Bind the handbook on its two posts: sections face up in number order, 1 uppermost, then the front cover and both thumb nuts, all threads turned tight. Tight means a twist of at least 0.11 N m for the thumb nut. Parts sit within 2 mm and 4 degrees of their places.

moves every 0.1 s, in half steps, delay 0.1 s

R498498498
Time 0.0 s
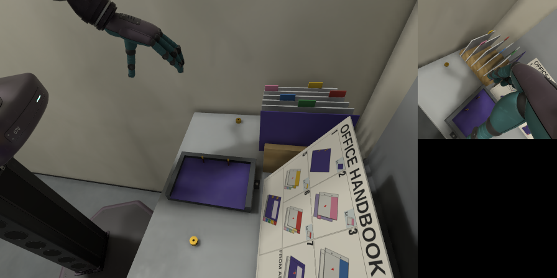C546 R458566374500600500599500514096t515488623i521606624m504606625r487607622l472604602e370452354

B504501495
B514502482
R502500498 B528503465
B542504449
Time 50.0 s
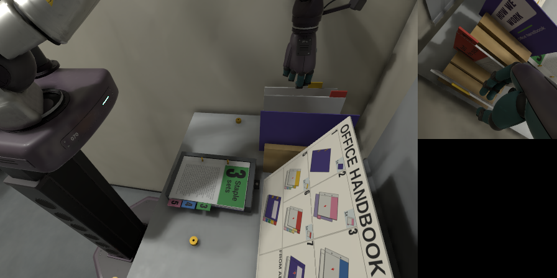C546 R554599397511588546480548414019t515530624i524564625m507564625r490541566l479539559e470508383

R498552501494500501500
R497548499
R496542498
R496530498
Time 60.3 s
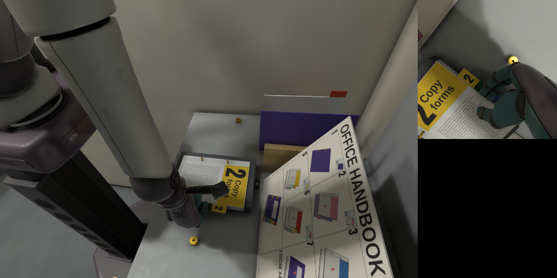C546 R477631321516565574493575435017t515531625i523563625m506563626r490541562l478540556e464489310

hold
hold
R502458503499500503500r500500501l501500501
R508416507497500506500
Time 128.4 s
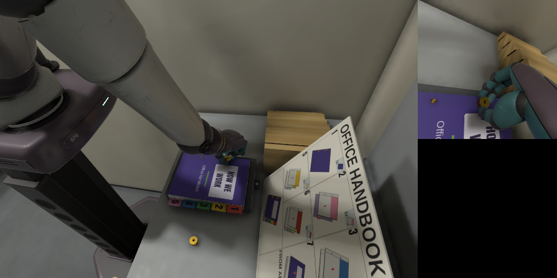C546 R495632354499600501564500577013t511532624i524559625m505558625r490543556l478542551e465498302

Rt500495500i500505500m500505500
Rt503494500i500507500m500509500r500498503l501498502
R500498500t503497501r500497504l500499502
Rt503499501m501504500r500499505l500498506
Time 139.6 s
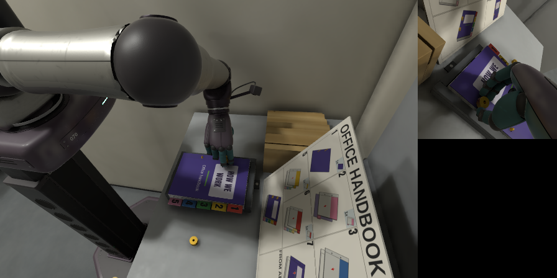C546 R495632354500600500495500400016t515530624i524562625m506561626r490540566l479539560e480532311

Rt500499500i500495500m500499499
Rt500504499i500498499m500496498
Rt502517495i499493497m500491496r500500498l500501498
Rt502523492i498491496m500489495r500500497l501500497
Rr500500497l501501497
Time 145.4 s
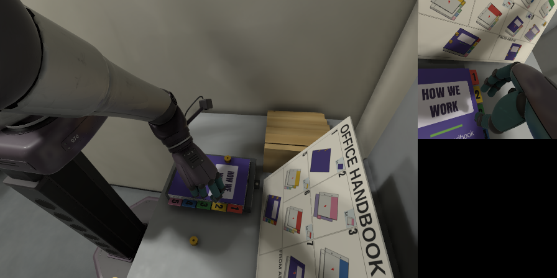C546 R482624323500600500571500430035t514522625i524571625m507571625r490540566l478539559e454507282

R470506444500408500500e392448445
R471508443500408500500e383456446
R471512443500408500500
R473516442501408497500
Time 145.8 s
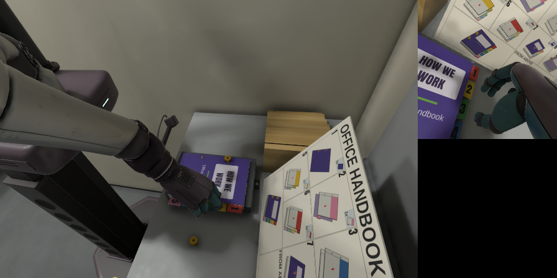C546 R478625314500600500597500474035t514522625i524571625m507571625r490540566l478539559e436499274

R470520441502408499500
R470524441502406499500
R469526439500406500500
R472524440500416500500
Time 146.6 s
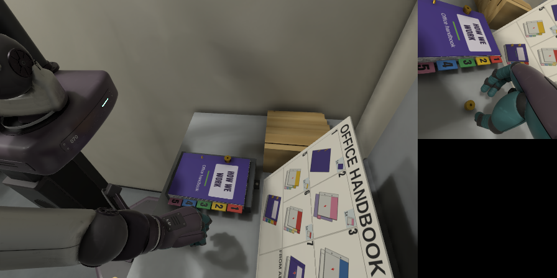C546 R470632299500600500584500555035t514522625i524571625m507571625r490540566l478539559e397513259

hold
hold
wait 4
R500500504
hold
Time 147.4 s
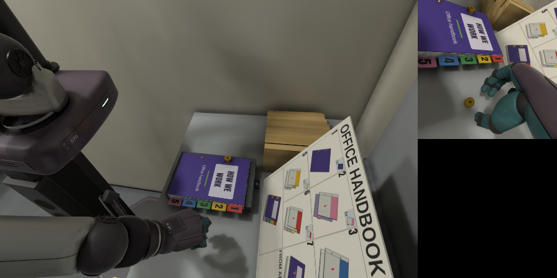C546 R470632298500600500582500557035t514522625i524571625m507571625r490540566l478539559e393516258

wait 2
R498498501
hold
R499502503
R499526510
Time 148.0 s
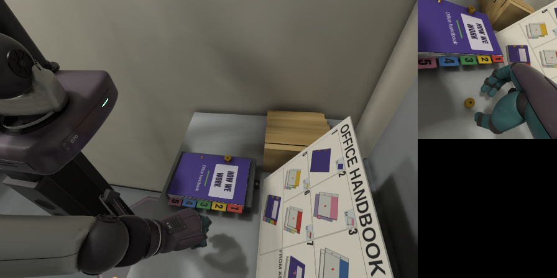C546 R470632298500600500582500557035t514522625i524571625m507571625r490540566l478539559e393516258

R497552518
R498564517
R497560511
R498540504
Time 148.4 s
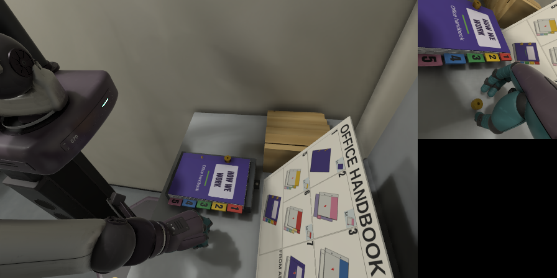C546 R470641300500600500582500557035t514522625i524571625m507571625r490540566l478539559e398522256

hold
hold
hold
hold
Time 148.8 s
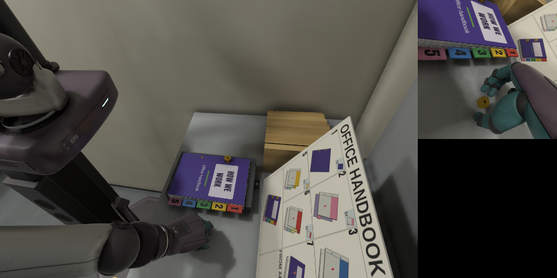C546 R470643300500600500582500557035t514522625i524571625m507571625r490540566l478539559e398525256

Rt501506500i500495500m500495500
hold
Rt500506500i500495500m500495500
Rt500505500i500495500m500495500
Rt500505500i500495500m500495500
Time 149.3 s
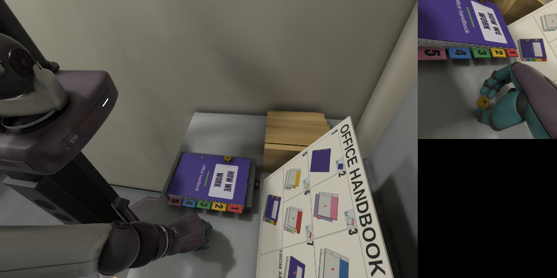C546 R470643300500600500582500557021t515529625i524565625m507565625r490540566l478539559e399525256

Rt500505500i500495500m500495500
Rt500505500i500495500m500494500
Rt500500499i500494500m500499500
Rt500506498i499498499m500497498
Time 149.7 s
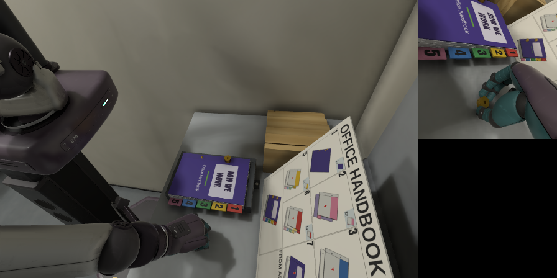C546 R470643300500600500582500557015t515531625i524561626m507561626r490540566l478539559e399525256

Rt501512496i499497498m499495497r500500497l501500498
Rt501515496i499497498m499494497
Rt501511497m500495498r500500497l501501497
R499500503m500495498r500500497
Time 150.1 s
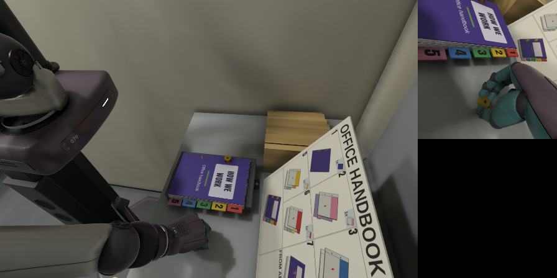C546 R470643300500600500582500557013t515533624i524560625m506561625r490540563l479540558e399525256

Rl501500498
Rr500500497l500500498
Ri499495499l500500498
Rt501511497m500494498r500501497l500500498
R499482503i499495498r500501497l500501498
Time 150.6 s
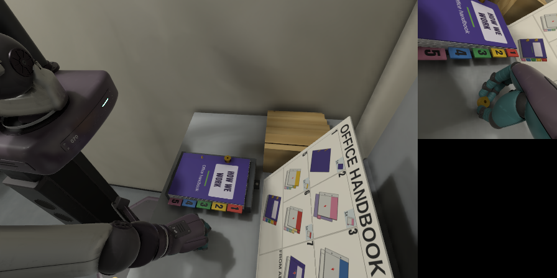C546 R470644301500600500582500557013t515533624i524560625m506561625r490540560l479540554e399525256

R501452506l500501498
R502422527500492500500t501512496i499495498m500494497r500501498l500501498
R505406560500482500500
R507410595500470500500r500501499
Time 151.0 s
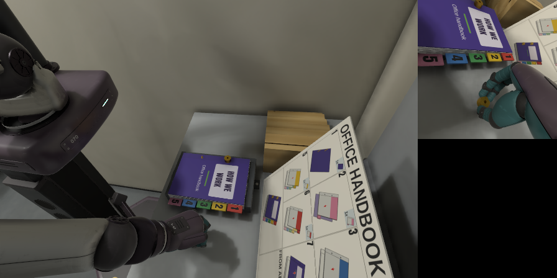C546 R470638301500600500582500558013t515533624i524560625m506561625r490541557l478541552e398519257

R509426619500462500500i499494498m499493497r500502499
R510444633501458502500t501513496
R511460642500456500500
R511472646500454500500t502513496
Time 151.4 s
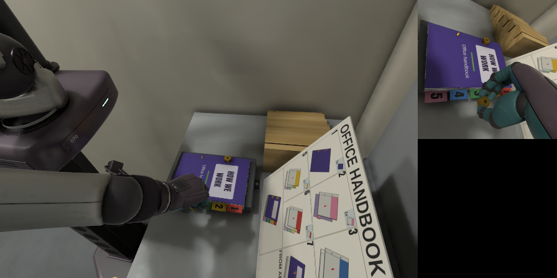C546 R472624321500600500567500574012t515534624i524560625m506561625r490543556l478541551e413505263

R510484649500454500500
R510492649500454500500
R509500650500454500500
R508504625502462499500
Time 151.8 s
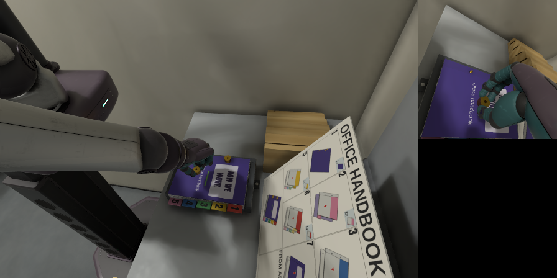C546 R474622342500600500549500587012t515534624i524560625m506561625r490543556l478541551e431502270

R503504581502476499500
R501502537502488499500
hold
R497498502
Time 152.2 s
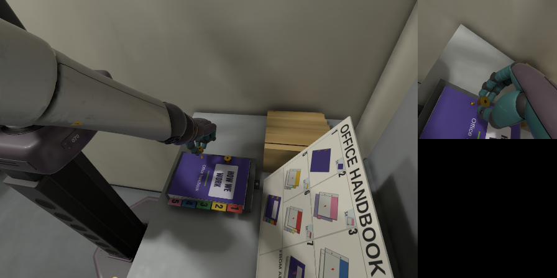C546 R476622358500600500534500594012t515534624i524560625m506561625r490543556l478541551e447502279

hold
R498502501
R499524503
R499544505
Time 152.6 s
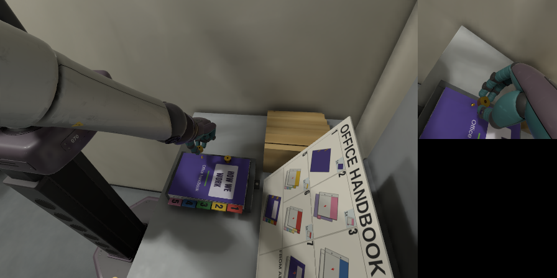C546 R475622358500600500533500594012t515534624i524560625m506561625r490543556l478541551e447503279

R498546504
R498534504
R498520501
R497514502
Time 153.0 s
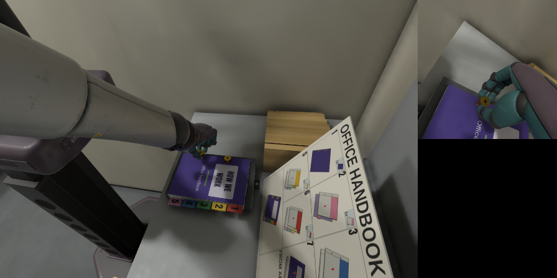C546 R476629358500600500533500594012t515534624i524560625m506561625r490543556l478541551e452508280

R497510499
R497508499
hold
R498502501
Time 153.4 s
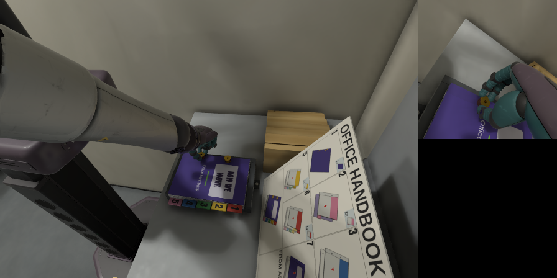C546 R475631359500600500533500594012t515534624i524560625m506561625r490543556l478541551e453509281

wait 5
Ri498493498
hold
R497500502501520502500e536460558
R497500502501550502500e566430617
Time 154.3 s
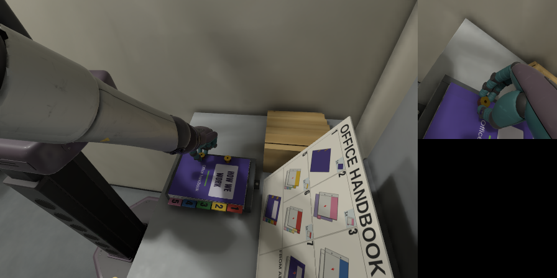C546 R475631359500600500534500594012t515534624i523560625m505561625r490543556l478541551e454508282

R498498504501574502500
R499498503500598500500
R500498500499616498500e572488632
R501500497496632498500t505515496i500496499m501494498
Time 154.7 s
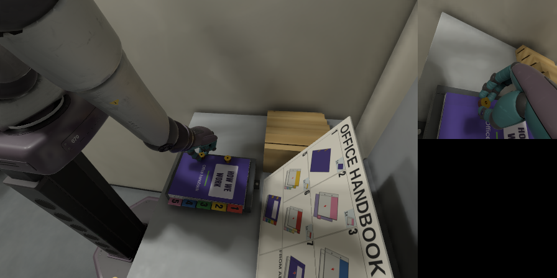C546 R475631359499600502568499573012t512532624i523558625m505560625r490543556l478541551e466499304

R500500496495640499500
R497500495494644501500e560552590
R495500496494646501500
R495500496496646500500
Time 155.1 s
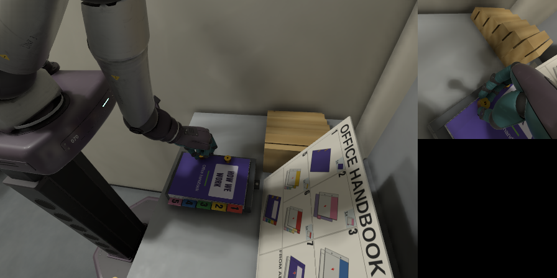C546 R476631359500600502600500505012t513532624i523558625m507560625r490543556l478541551e476506318

R495500496496648500500e535562549
R495500499498648501500
R495500499498648501500e520564507
R493500500499648503500
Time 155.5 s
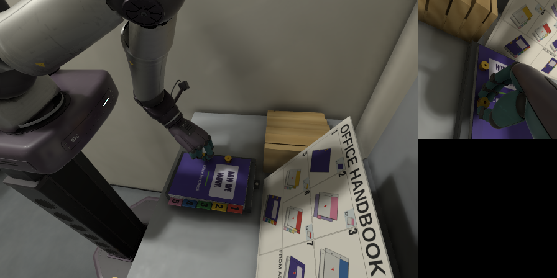C546 R476631359501600501572500430012t514532624i524558625m507560625r490543556l478541551e481515324

R495500499499648503500
R496500500499648503500
R496500500499648503500e498552457
R496500500499648503500
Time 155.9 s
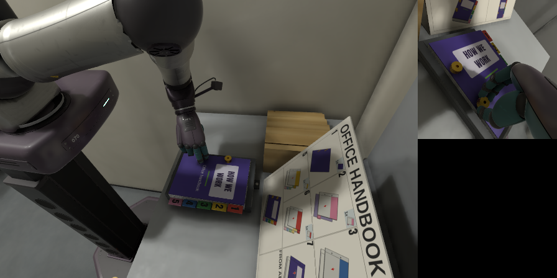C546 R476631359501600500499500400012t515533624i524559625m507560625r490543556l478541551e482523320

R496500500501648502500
R497500499501648502500e477542416
R497500499501648502500
R497500499501648502500
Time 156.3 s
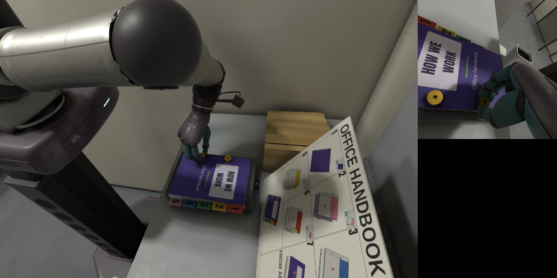C546 R476631359501600499433500426012t515533625i524559625m507560625r490543556l478541551e480528312

R497500499503648501500
R497500499503648501500
R497500499503648501500
R497500499503648501500t504515495i498494498m499495498
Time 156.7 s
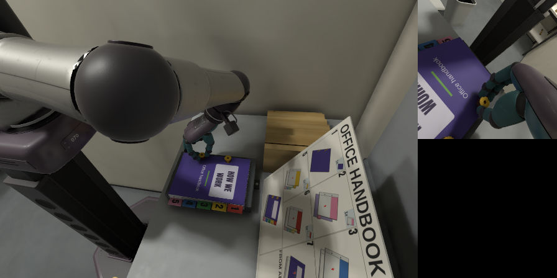C546 R476631359500600499400500508012t515533625i524559625m507560625r490543556l478541551e470532292

R497500499502648499500
R497500499502648499500e399490399
R497500499502648499500
R497500499503646501500
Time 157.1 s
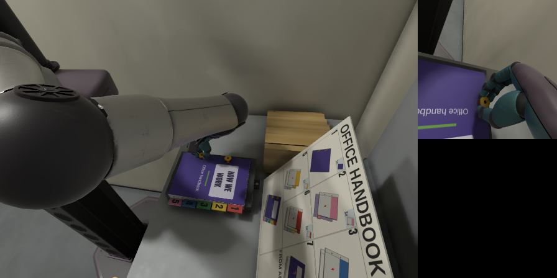C546 R476631359500600499437501578012t516533624i523559625m506560625r490543556l478541551e455530276

R497498499503642501500
R498500501502636499500
R497500502502628499500
R496498505503624498500
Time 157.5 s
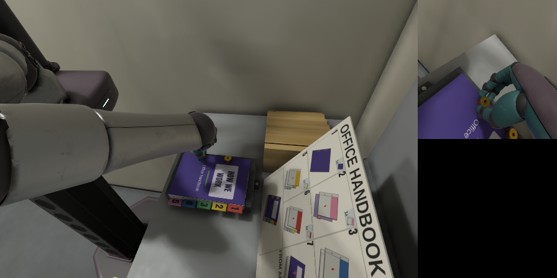C546 R476631359499600499501501600012t516533624i523559625m506560625r490543556l478541551e449521274

R498498504503628498500t502514496e594394661
R500498500501632497500t502513496i500496498m500496498e598434677
R501498495496606498500t502507499i500499500m500499500e576466643
R500498493495564496500t502501500i500503501m500501501
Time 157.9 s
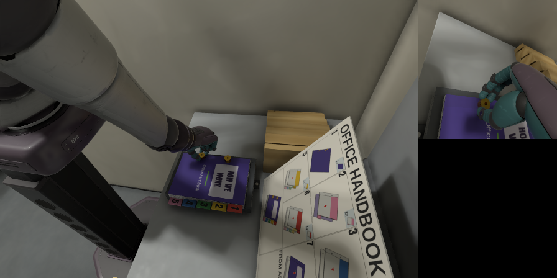C546 R476631360498600502572499569012t513531625i523557624m506559625r490543556l478541551e466501302

Rt502498500i500504501m500503500
Rt501496500i500505500m500505500
Rt501495500i500507500m500506500r500498504l500500502
Rl500499503
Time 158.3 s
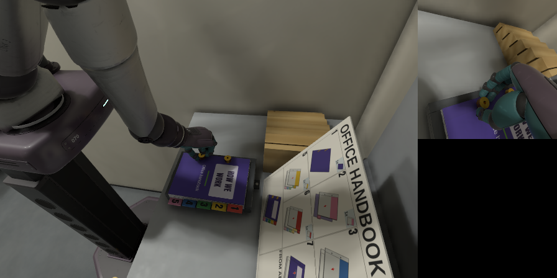C546 R476631359500600501584499554020t515528625i523562625m506564625r490543556l478541551e468500307

Rt500499500r500498507l501498506
Ri501501500
Rl500500503
Rr500500502l500500502
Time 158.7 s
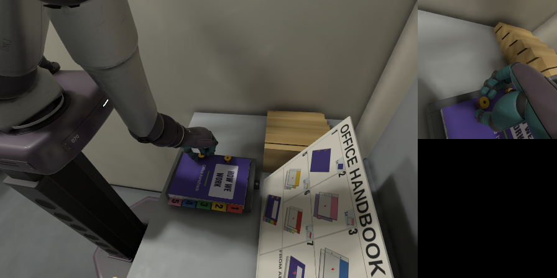C546 R476631359500600500584499554026t515526625i524567625m506567625r490541563l479540557e468500307

R497494499500494500500r500500502l500500502
R497490499500484500500
R498488501500454500500r500500502
R499492503501420502500
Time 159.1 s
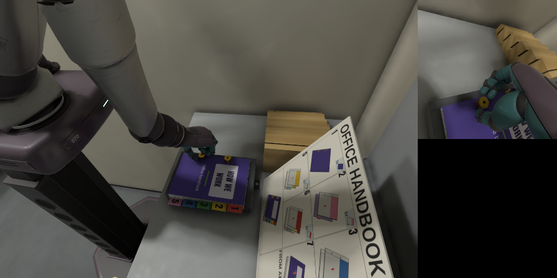C546 R476630359500600501579499561026t515526625i524567625m506567625r490540565l478540559e467499305

R498496501501398502500
R497500495500394500500
R499502487496400498500e386644307
R506500483497402495500e396668338
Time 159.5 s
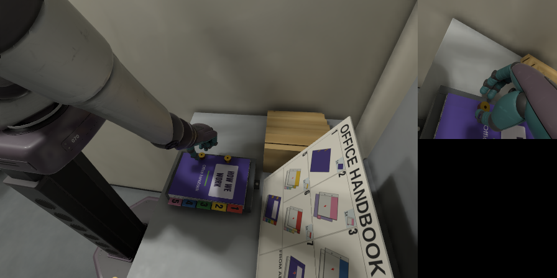C546 R475630361498600501540499591026t515526625i524567625m506567625r490540566l478540559e459502291

R509496488500392496500e427672390
R506494494502378499500e480644454
R503494501503366501500
R499496503501358502500
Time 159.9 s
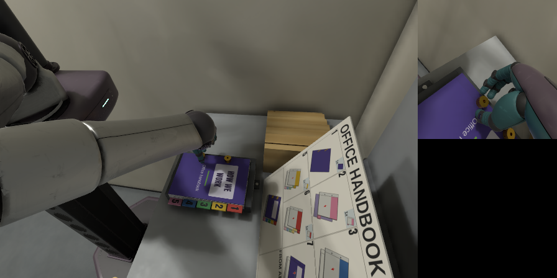C546 R476630358501600499471501596026t515526625i524567625m506567625r490540566l478540559e447532270

R498496504501354502500
R498498504501352502500e609510601
R499498503499352503500
R499498503499352503500
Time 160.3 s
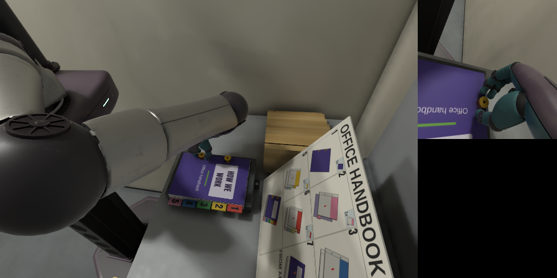C546 R476630358501600500411501545026t515526625i524567625m506567625r490540566l478540559e463536283

R499500503498352501500e586492619
R498498504498352501500
R499498503498352501500
R498496504497350499500
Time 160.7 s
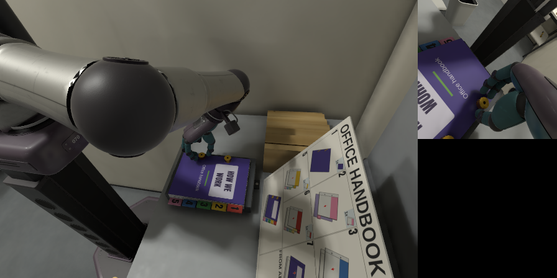C546 R476630359500600501406500465026t515526625i524567625m506567625r490540566l478540559e475534301

R499498503497350499500e540470592
R497498502497350499500
R498498501497352499500
R497498502500352500500
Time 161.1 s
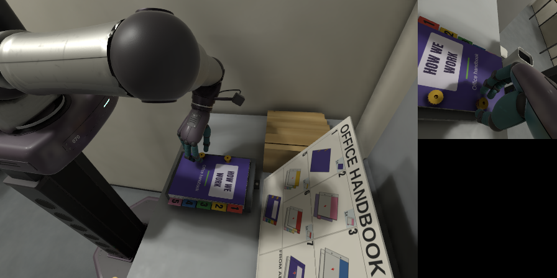C546 R476630359500600500453500412026t515526625i524567625m506567625r490540566l478540559e480530311

R497498502500352500500e507454547
R496498500500352500500
R496498500499352498500
R496498500499352498500e488442507
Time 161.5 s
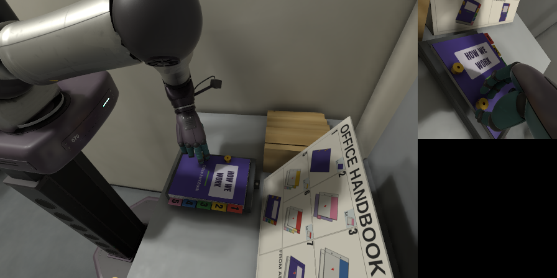C546 R476630359500600500533500406026t515526625i524567625m506567625r490540566l478540559e481522320

R496498500500352500500
R495498499500354500500
R495498499500354500500e464430458
R493498500502354499500
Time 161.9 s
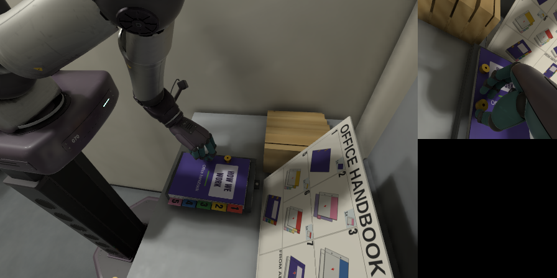C546 R477630359500600500595500469026t515526625i524567625m506567625r490540566l479540559e477510318

R493498500502352499500
R491498496500362500500e439442420
R491498492498402501500e452460438
R492500491498446501500e470480460
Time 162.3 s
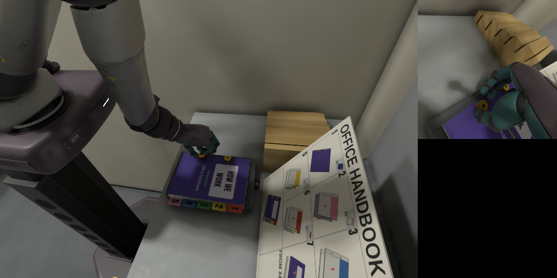C546 R476630359500600500590500543026t515526625i524567625m506567625r490540566l479540559e469500308

Re487492482
hold
hold
hold
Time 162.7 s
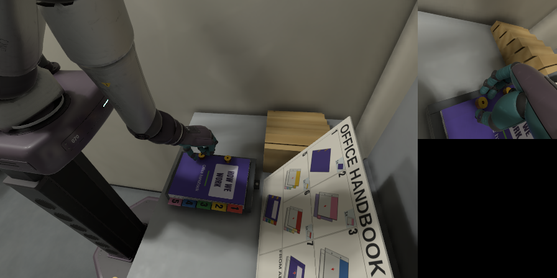C546 R476630359500600500586500551026t515526625i524567625m506567625r490540566l479540559e468499306

R497506499
R497512499t500507500i500495500m500495500
hold
Rt500506500i500495500m500495500
Rt500506500i500495500m500495500
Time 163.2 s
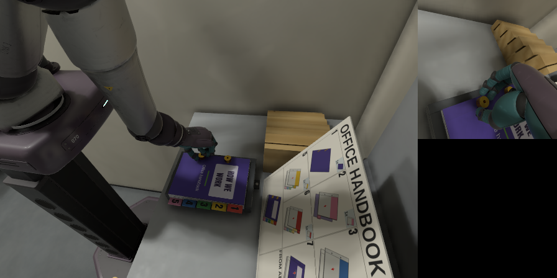C546 R476631359500600500586500551016t515532625i524563625m506562626r490540566l479540559e468501306

Rt500501499i500495500m500495500
Rt500503499i499499500m500499500
Rt500509497i499497499m500497498r500500499
Rt501515496i499495498m500495497r500500497l500500497
R498500501502508499500t502517494i499493497m500493496l501500497
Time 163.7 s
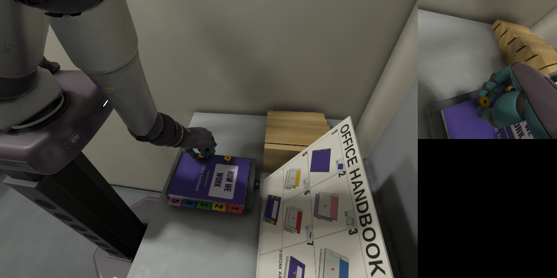C546 R476632359500600500586500551013t515533625i524561626m506560626r490540566l478540559e468501306

R501500502502546499500t502516495r500500497
R502500503502592499500i498493498m500493497r500500497l501501498
R501500502500626500500l500500498
R500498500498642501500t502517495m500495498r499500497l500500498e553568567
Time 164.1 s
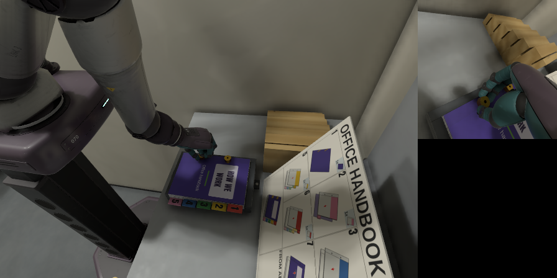C546 R476632359500600502597500524012t514532625i523559625m506559625r491540562l479540555e473506311

R497498499497648499500i499496498r499500497l500500498
R497500499496650500500
R495500499497650502500t504518495r500501497l500501498e530578531
R496498500498650501500
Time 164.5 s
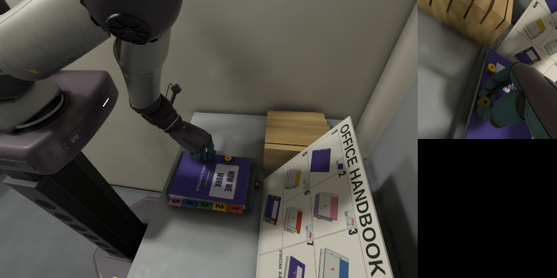C546 R476632359501600501589500455012t514533625i523559625m506559625r490540559l479540553e479515318

R496498500498650501500e513572495
R497498499498650501500i499494498m499494497r500501499l500501499
R497500499498650501500
R497500499498652501500e493560456
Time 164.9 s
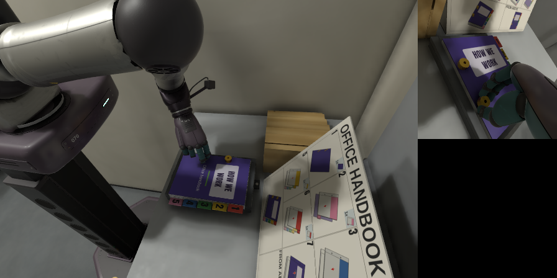C546 R476632359501600500517500402012t515534625i523560625m506560625r490542557l478542551e482528317

R496498498500652500500i499493498r500501499
R496498498501652502500
R496498498501650502500
R499498498501650502500e459538410
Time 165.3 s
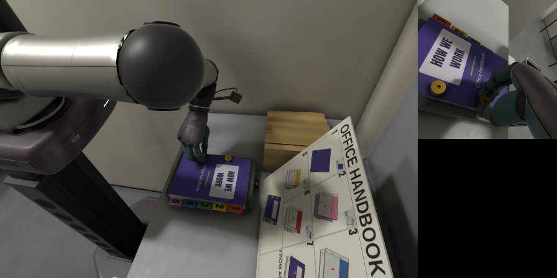C546 R476632359501600500438500421011t515534625i524561625m506560625r490542556l478542551e479536308

R499500498501650502500
R499500498501652502500
R497498499501652502500e423528388
R497498499500650500500
